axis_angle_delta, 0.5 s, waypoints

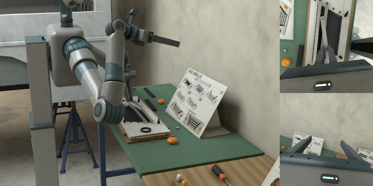R 436 -465 513, 94 15 -29, 17 -98 5, 128. L 395 29 84, 8 -30 -95, -97 -25 0, 15. Base. Camera -173 -1973 816, 29 90 -32, 95 -30 -1

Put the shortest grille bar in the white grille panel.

right position: 0.0 0.1 0.0; rotation: 0.12 -0.72 0.68 0.1
left position: -4.7 -6.7 -2.2; rotation: -0.01 0.01 -1.00 14.0; gripper: 0.7
base: 0.0 0.0 0.0
